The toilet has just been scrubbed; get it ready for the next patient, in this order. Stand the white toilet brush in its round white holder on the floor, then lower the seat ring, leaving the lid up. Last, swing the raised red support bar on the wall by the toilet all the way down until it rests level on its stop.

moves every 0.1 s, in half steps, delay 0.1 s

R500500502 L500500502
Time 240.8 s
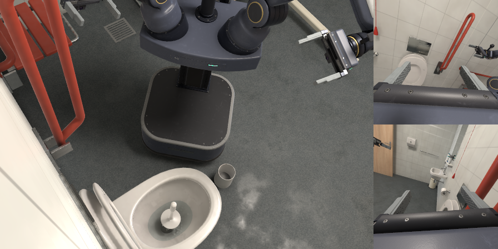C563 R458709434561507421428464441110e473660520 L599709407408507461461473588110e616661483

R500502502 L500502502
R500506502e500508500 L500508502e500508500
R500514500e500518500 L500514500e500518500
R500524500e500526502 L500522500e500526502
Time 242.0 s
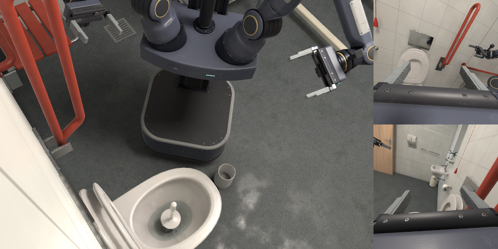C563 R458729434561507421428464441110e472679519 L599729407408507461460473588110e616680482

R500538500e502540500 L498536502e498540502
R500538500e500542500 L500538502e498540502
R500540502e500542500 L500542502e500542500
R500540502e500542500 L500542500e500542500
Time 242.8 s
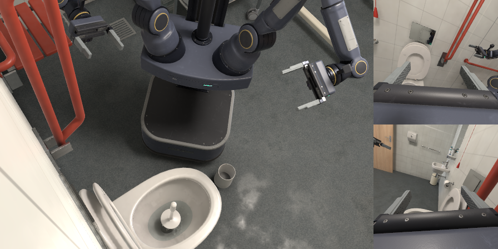C563 R458746434561507421428464441110e472694519 L599746407408507461461473588110e616696482

R498542502e500540498 L500540500e500540500
R500540502e502542500 L500538500e500542500
R502540500e500542502 L500540500e500542500
R500542500e500542500 L500544502e500542500
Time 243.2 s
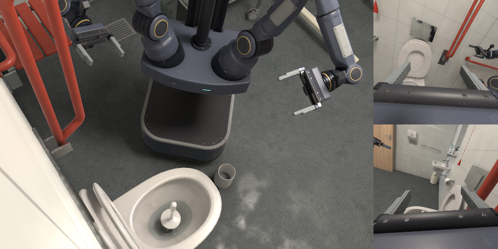C563 R458755434561507421428464441110e472703519 L599755407408507461461473588110e616704482

R500540502e500542500 L500540502e500542500
R500538502e500540500 L500538502e500540500
R500540502e500540500 L500540502e500540500
R500540500e500540500 L498540500e500540500
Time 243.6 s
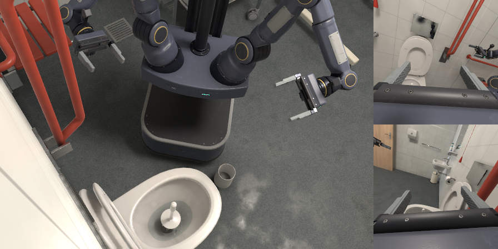C563 R458764434561507421428464441110e472712519 L599764407408507461461473588110e616713482

R500538500e500540500 L500538500e500540500
R500540502e500540500 L500540500e500540500
R498540502e500540500 L500538502e500540500
R498538502e500540502 L500536502e498540502
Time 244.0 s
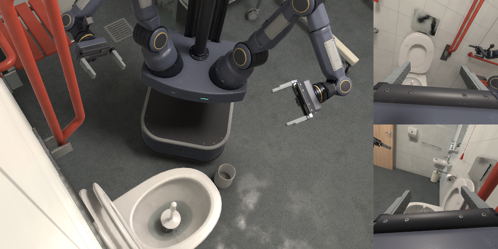C563 R458773434561507421428464441110e472721519 L599773407408507461461473588110e616722482

R500538500e500540502 L500538502e498540502
R500538500e502542502 L500540500e500542500
R500534500e505542503 L500534500e498540502
R500528502e507542507 L500528500e497540507
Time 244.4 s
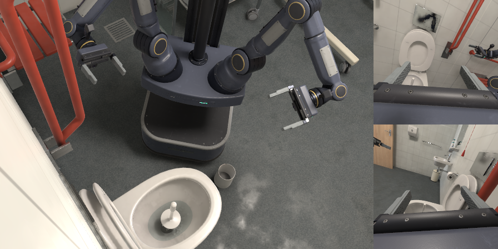C563 R458781434561507421428464441110e472730519 L599781407408507461461473588110e616731482

R500522502e505530505 L500522502e497530507
R500512502e500514502 L498512502e498514502
hold
hold
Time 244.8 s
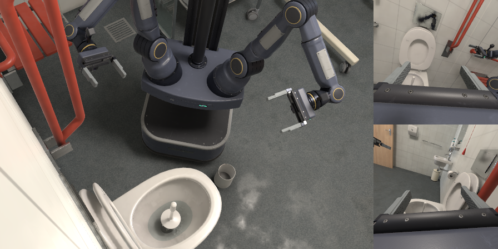C563 R458785434561507421428464441110e473736520 L599785407408507461461473588110e616737483

R502504498
R510518486504498499500
R522534472508498497500
R534552457512498496500
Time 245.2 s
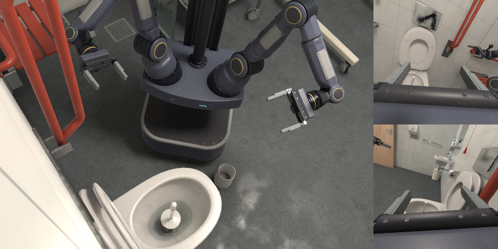C563 R460788431562508422428466439110e471736518 L599785407408507461461473588110e616737483

R544566445516496496497
R548572440518496495500
R550574440519498495493
R550574440519500495500
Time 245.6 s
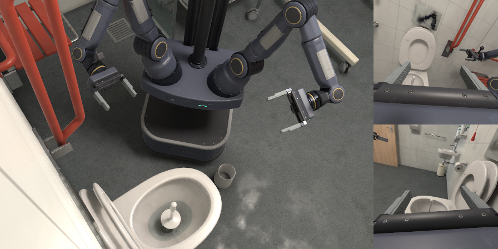C563 R469802420564515425429475434105e464737511 L599785407408507461461473588110e616737483

R550572440520500497496
R549572438522502497500
R549572438522502497494
R549570438520504499500
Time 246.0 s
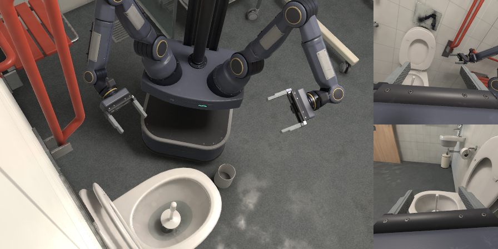C563 R480817406565524428428488432093e455740496 L599785407408507461460473588110e616737483

R551572438522506501493
R551570438522508501500
R551570438522508501492
R549570438525510502500
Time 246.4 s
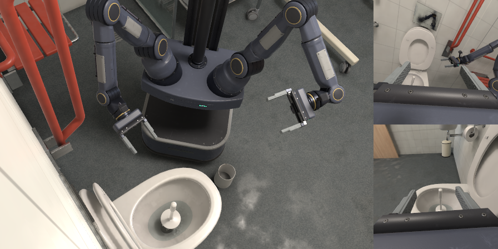C563 R493835391562537431425501434078e451747473 L599785407408507461460473588110e616737483

R549568438525512504493
R553568436525512504500
R551568436525514506494
R551570436526516510500
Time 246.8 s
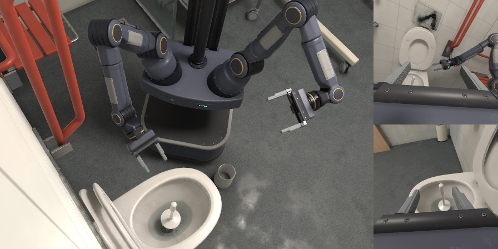C563 R503849379556550434420509440065e453753460 L599785407408507461460473588110e616737483

R549568436524518513500
R547568434525520517500
R543566435523520519500
R539562438517520520500 L500498502
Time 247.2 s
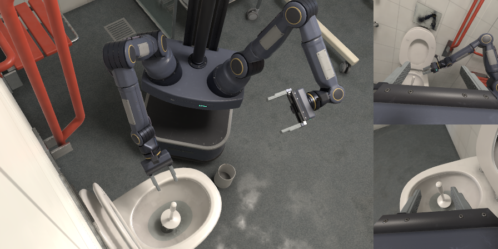C563 R514866363539569439411510455065e471762440 L599785407408507461460472588110e616737483

R534558442511518521500
R524544454507514517500
R511528466502510514500
R503512481
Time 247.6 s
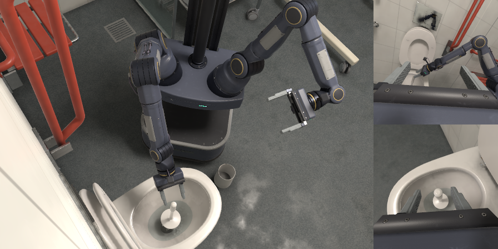C563 R520876354525577441407502464065e487767433 L600785407408507461461472588110e616737483

hold
R496498499
hold
hold
hold
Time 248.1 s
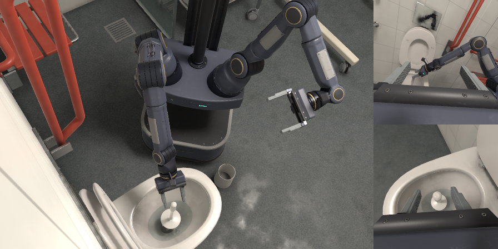C563 R520877352522577440406500465065e492769432 L600785407408507461461472588110e616737483

hold
R498498502
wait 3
R500516498
R499534496
R501548496
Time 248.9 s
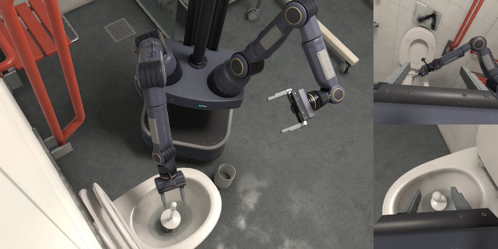C563 R520878352523577440406500465065e493770432 L599785407408507461461472588110e616737483

R503550493
R503552492
R503552492
R501542492
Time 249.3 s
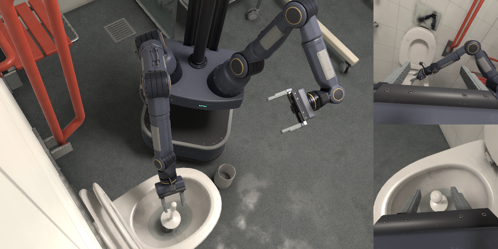C563 R521889351523577440406500465065e498778427 L600785407408507461461472588110e616737483

R501528494
R500516498
hold
hold
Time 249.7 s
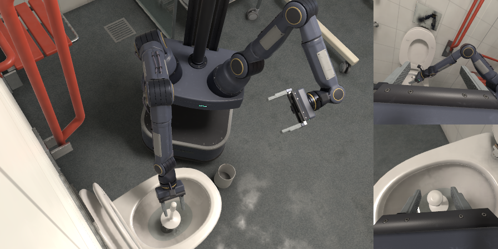C563 R521897349523577440406500465065e500784424 L600785407408507461461472588110e616737483

R498498500500500502460
R498498500500500502460
R500498502500500500460
hold
